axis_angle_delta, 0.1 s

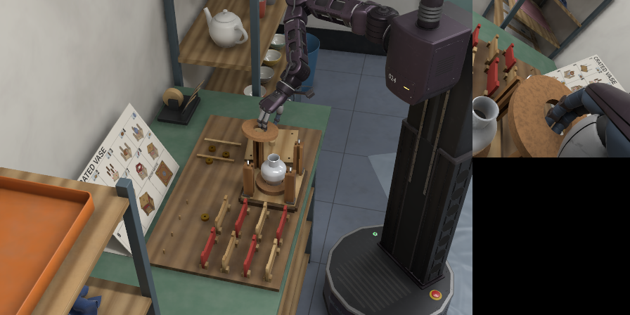R 432 -238 221, 21 1 -98, 96 17 21, 34, tips 12 14 104, 20 61 105, 5 60 105, -9 36 47, -18 35 43. Base. Camera 1241 1072 1468, -34 -66 -67, -87 49 -4

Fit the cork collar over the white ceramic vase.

position: -0.4 4.2 -0.5; rotation: 0.06 -0.11 0.99 14.8; gripper: 1.9; thumb: 0.1 1.3 -0.2; index: 0.0 -0.6 -0.1; middle: 0.0 -0.5 -0.1; ring: 0.0 -0.1 0.1; little: 0.0 0.0 0.0
base: 0.0 0.0 0.0
